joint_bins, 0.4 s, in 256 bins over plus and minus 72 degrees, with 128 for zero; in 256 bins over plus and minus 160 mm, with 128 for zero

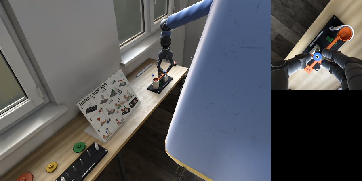R joints 72 75 -99 93 -63 -6 70, 610 -672 899, 0 0 -100, 80 60 1, 25, tips 0 -25 177, 15 22 178, -15 22 178. Torso joints 910. Base. Camera 8 454 1701, 50 -61 -62, -81 -58 -8

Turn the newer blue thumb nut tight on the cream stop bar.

134 127 120 128 130 129 56 42 128 128 128 128 129 128 128 128 128 128 128 128 128
